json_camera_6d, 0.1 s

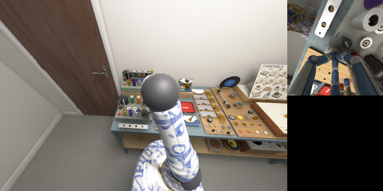R 45 146 756, 0 67 75, 4 -75 67, 3, tips 0 -10 146, 8 5 146, -8 5 146. Base. Head 3 48. Camera 1614, 0 -67 -74
{"arm": {"position": [0.045, 0.146, 0.756], "rotation": [-0.999, -0.028, 0.022, 0.036, -0.746, 0.665], "gripper": 0.003, "thumb": [0.000, -0.010, 0.146], "index": [0.008, 0.005, 0.146], "middle": [-0.008, 0.005, 0.146]}, "base": [0.000, 0.000, 0.000], "head": [0.055, 0.837]}

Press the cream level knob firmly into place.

{"arm": {"position": [0.045, 0.159, 0.770], "rotation": [-0.999, -0.024, 0.025, 0.035, -0.743, 0.669], "gripper": 0.000, "thumb": [0.000, -0.005, 0.144], "index": [0.002, 0.001, 0.143], "middle": [-0.002, 0.001, 0.143]}, "base": [0.000, 0.000, 0.000], "head": [0.055, 0.837]}
